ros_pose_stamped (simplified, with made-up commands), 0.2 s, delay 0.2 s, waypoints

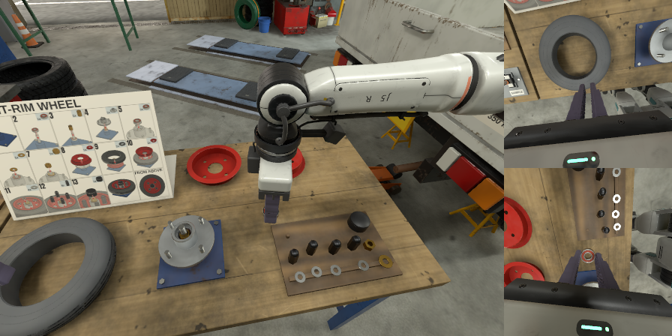R 403 -96 962, -1 -1 -100, -97 26 1, 34. L 331 359 998, 0 0 -100, 0 -100 0, 12. Base. Camera 149 -13 1362, 68 -11 -72, -16 -99 0
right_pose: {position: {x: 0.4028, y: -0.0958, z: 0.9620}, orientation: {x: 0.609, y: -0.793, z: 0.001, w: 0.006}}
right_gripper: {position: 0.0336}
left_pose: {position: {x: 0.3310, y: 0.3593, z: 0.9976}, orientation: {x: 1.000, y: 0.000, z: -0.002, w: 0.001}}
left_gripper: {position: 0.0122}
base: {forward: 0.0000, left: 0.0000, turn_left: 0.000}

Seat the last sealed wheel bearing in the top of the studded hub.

right_pose: {position: {x: 0.4011, y: 0.0160, z: 0.9820}, orientation: {x: 0.610, y: -0.793, z: -0.001, w: 0.001}}
right_gripper: {position: 0.0227}
left_pose: {position: {x: 0.3301, y: 0.3592, z: 0.9986}, orientation: {x: 1.000, y: 0.001, z: 0.001, w: 0.000}}
